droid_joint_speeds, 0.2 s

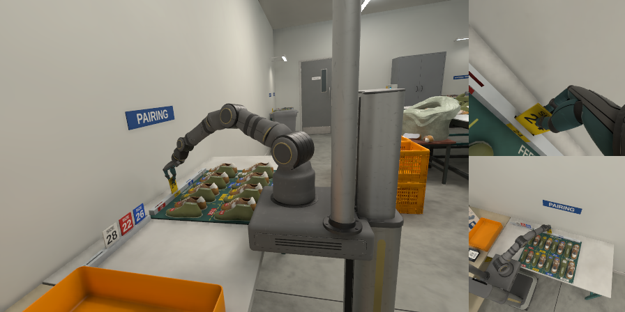R joints 31 60 11 60 2 23 -28, 649 -245 86, 2 -12 -99, 100 -8 3, 1, tips 13 32 105, 18 44 106, 4 47 105. Torso joints 586. Base. Camera 30 733 464, 27 -93 -24, -96 -26 -9

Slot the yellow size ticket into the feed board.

[-0.07, -0.09, -0.11, 0.15, 0.02, -0.14, 0.18, 1.00, 0.000, 0.000, 0.000, 0.000, 0.000, 0.000, 0.000, 0.000, 0.000, 0.000, 0.000, 0.000, 0.00]
